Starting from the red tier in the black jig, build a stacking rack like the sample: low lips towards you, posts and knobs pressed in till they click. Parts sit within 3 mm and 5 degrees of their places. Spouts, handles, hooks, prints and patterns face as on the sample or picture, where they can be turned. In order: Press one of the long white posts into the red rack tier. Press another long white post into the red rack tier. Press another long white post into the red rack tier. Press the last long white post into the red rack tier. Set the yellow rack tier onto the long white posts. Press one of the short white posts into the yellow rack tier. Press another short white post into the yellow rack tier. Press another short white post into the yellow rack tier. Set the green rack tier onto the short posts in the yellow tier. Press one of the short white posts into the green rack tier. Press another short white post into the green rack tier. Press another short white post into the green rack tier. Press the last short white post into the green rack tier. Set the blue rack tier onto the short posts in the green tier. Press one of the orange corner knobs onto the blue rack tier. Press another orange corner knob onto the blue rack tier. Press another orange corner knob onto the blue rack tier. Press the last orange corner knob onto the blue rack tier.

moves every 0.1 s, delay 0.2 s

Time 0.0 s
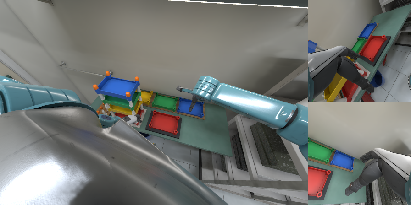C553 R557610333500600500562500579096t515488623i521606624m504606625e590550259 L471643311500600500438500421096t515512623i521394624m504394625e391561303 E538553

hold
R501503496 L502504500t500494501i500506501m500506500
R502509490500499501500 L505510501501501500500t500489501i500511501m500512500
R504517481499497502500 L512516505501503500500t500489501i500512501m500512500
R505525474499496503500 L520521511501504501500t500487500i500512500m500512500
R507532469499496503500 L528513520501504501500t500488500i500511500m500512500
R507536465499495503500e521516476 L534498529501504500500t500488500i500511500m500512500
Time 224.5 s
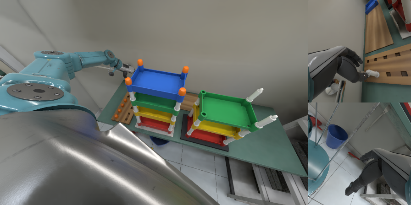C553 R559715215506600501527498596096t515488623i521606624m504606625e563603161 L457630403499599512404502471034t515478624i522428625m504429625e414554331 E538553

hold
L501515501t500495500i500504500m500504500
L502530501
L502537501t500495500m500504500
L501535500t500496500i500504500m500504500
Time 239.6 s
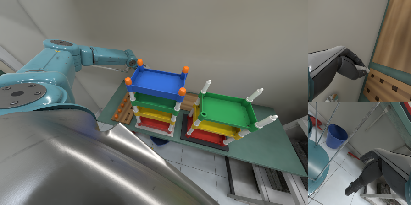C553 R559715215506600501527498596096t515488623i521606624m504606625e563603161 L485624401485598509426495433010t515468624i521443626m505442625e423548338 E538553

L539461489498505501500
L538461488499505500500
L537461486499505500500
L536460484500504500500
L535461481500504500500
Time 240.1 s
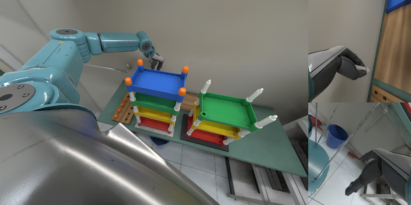C553 R559715215506600501527498596096t515488623i521606624m504606625e562603161 L506603395484599506419491442010t515468624i521443626m505442625e432542342 E538553

L534461479501504499500e518483504
L532462476501504499500
L531463473502504499500
L529464469502504499500
L527465466502504499500
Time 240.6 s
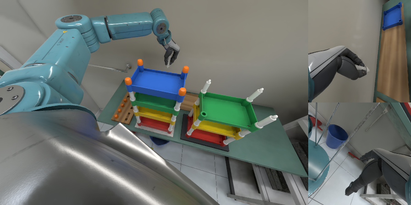C553 R559715215506600501527498596096t515488623i521606624m504606625e562603161 L526580383486599508415492449010t515468624i521443626m505442625e444532344 E538553

L524466463503503499500
L522469460504503498500e513480498
L520472456504503498500e513482498
L518474453503503498500e513482497
L516477452503502498500e516485497
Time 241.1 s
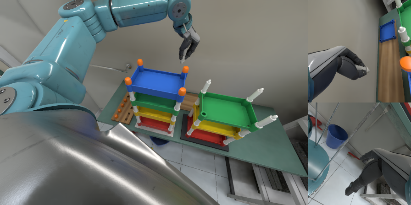C553 R559715215506600501527498596096t515488623i521606624m504606625e562603161 L538564366489598515412497453010t515468624i521443626m505442625e450525344 E538553

L514480450504502498500e518485496
L513484448504502497500e519484495
L512488446504503497500
L510495445504503497500
L509502446504502497500
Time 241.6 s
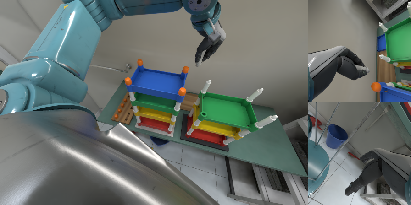C553 R559715215506600501527498596096t515488623i521606624m504606625e562603161 L547552337494597523410505458010t515468624i521443626m505442625e461515342 E538553

L508513448504501498500
L507524452504501498500t503485495
L505536460503501498500e533505492
L503544470502501498500e530512493
L501545481501501499500
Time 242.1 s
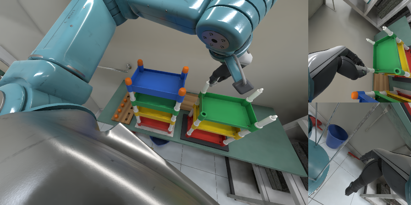C553 R559715215506600501527498596096t515488623i521606624m504606625e562603161 L551556312499595531409512461010t515468624i521443626m505442625e475512338 E538553

L500541489t502485495m500504499
L500532495
L500523499
L500512500
L500505500
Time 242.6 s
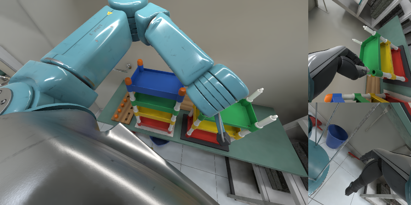C553 R559715215506600501527498596096t515488623i521606624m504606625e562603161 L552578302501595533408514462010t516468624i521443626m504443626e487522336 E538553

hold
hold
L500500501500500501500
L499500501
L499501501500500501500
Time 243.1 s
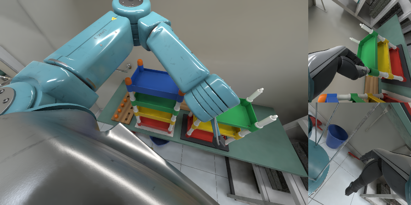C553 R559715215506600501527498596096t515488623i521606624m504606625e562603161 L552580302501595533408514462010t516468624i521443626m504443626e487523336 E538553

L500503500
L500504500
L500505500
L500505500
L500504500
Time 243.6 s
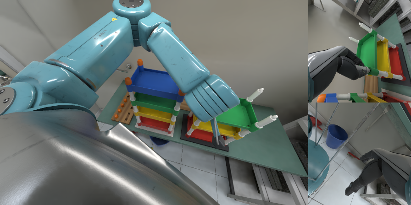C553 R559715215506600501527498596096t515488623i521606624m504606625e562603161 L552582303500595533408513462010t516468624i521443626m504443626e487524336 E538553

L500504500
L500504500
L500503500
Lt501486495i500510496
hold
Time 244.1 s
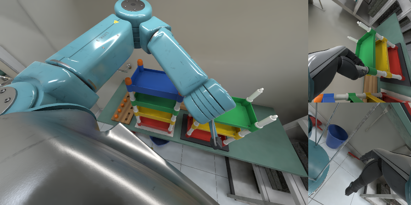C553 R559715215506600501527498596096t515488623i521606624m504606625e562603161 L552584303500595533408513462010t516468624i521443626m504443626e488525336 E538553

hold
Lt501493498i499505498m500502499
Lt501500500i499500500m500501500
L500501500t500501500i499499500m500499500
Lt500501500i500498500m500498500
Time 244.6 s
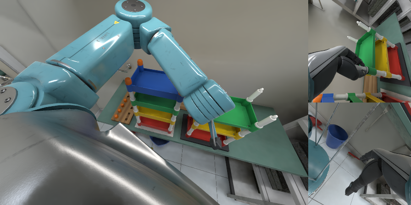C553 R559715215506600501527498596096t515488623i521606624m504606625e562603161 L552584303500595533408513462011t516468624i522443625m504443626e488525336 E538553

L500500500t500501500i500498500m500497500
Lt500502500i500497500m500497500
Lt500508500i500490500m500490500
hold
Lt499504500
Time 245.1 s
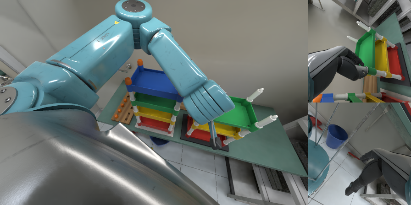C553 R559715215506600501527498596096t515488623i521606624m504606625e562603161 L552584303500595533408513462016t516470624i521440626m504440626e488525336 E538553

hold
hold
Lt500499500
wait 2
L500499500499500500500
L500496500497500499500
L500492501494500498500e489495504
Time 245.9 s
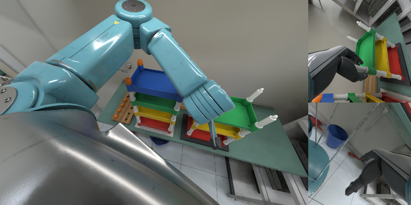C553 R559715215506600501527498596096t515488623i521606624m504606625e562603161 L552584303500595533408513462030t515476624i521431626m504431626e488525336 E538553

L499487502491500497500
L499482503489500496500
L498479503487500496500
L498480503487500496500
L499484502489500496500
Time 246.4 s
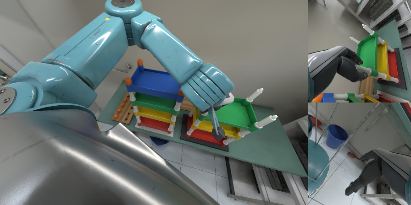C553 R559715215506600501527498596096t515488623i521606624m504606625e563603161 L552579303504598521409512461030t515476624i521431626m504431626e481524339 E538553

L499489501492500498500
L500495501496500499500
hold
hold
hold
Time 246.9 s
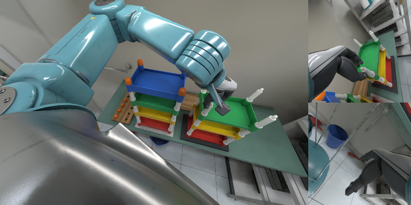C553 R559715215506600501527498596096t515488623i521606624m504606625e563603161 L552572303509600503409510459030t515476624i521431626m504431626e471524342 E538553

Lt500495500i500506499m500506499
L500501501501500500500
Li500506500m500506500
Lt500496500i500504500m500505500
L500501500t500496500i500504500m500505500
Li500505500m500505500
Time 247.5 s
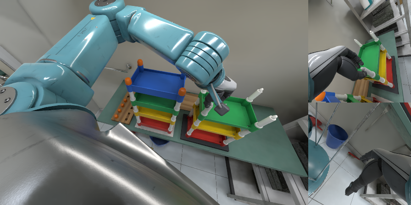C553 R559715215506600501527498596096t515488623i521606624m504606625e562603161 L552572304509599504409510459018t515471624i521437625m504437626e471524342 E538553

Lt500496500i500504500m500505500
Lt500496500i500504500m500505500
Lt500496500i500505500m500505500
Lt500501500i500503500m500505500
Lt500498499i500501499m500500499
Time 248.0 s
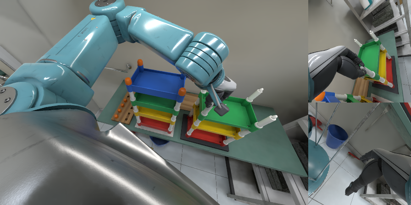C553 R559715215506600501527498596096t515488623i521606624m504606625e563603161 L552572304509599504409510459007t515466625i521443626m504445625e471525342 E538553

Lt500493498i499503498m500500499
Lt501491498m500500499
Lt501493498
Lt500496499
L500504500
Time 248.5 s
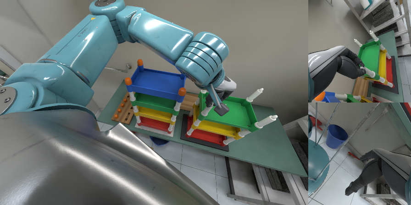C553 R559715215506600501527498596096t515488623i521606624m504606625e563603161 L552572304509599504409510459004t515464624i521443625m504446625e471525342 E538553

L500508500
L500512500t501496499i500504499
L500515501t501495499
L500517501t501495499i500505499m500502499
L499517501
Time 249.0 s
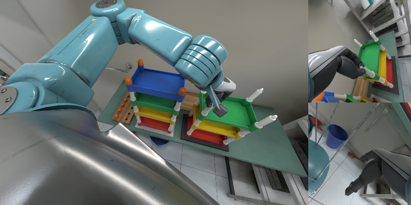C553 R559715215506600501527498596096t515488623i521606624m504606625e563603161 L552573304510599505409512459004t515463623i521443625m504445625e472525343 E538553

L500517501499500502500
hold
hold
L501510501t501496499i500503499m500501500
L501503501t501502500i500496500m500494500
L501501501t500510501i500490500m500487501
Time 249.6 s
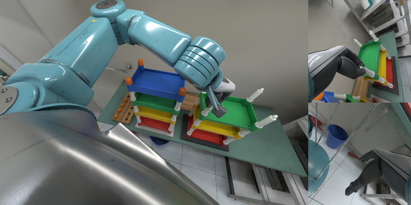C553 R559715215506600501527498596096t515488623i521606624m504606625e563604161 L552573304511599505410512459003t515463623i521444625m504446625e472526343 E538553

L501499501t500512501i500487500m500485500
L500493500t500512501
L500485500
L500478500t500502500m500499500
L500477502500501500500
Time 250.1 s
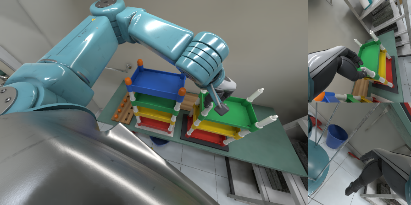C553 R559715215506600501527498596096t515488623i521606624m504606625e562603161 L552572303509600504409510459027t515474624i521432625m504432625e471525342 E538553

L498484512500504500500
L495493522500507499500
L494498524500507500500e473504505
L496499520500506500500
L499499511500504500500
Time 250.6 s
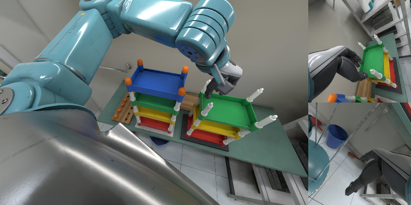C553 R559715215506600501527498596096t515488623i521606624m504606625e563603161 L550563310510599504407510465030t515476624i521430625m504431625e462522343 E538553

hold
hold
hold
B502499499
B507494496
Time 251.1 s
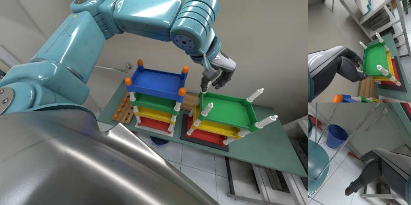C553 R559715215506600501527498596096t515488623i521606624m504606625e563603161 L550563314510599503405510470030t515476624i521430625m504431625e459523344 E538553

B515487492
B523479489
B530473485
B535468482
B540463479
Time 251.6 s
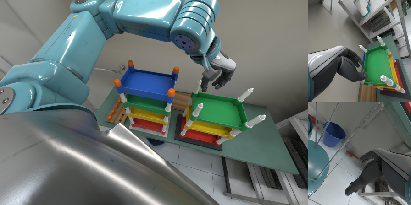C553 R559715215506600501527498596096t515488623i521606624m504606625e561603161 L550563314510599503405511470030t515476624i521430625m504431625e457523343 E538553

B544459477
B547457475
B548456475
B548455475
B547456475
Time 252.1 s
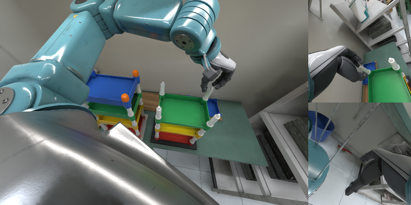C553 R559715215506600501527498596096t515488623i521606624m504606625e559603161 L550563314510599503405510470030t515476624i521430625m504431625e455523343 E538553

B545459476
B542462478
L498500500 B537466481
B531471484
B525477487
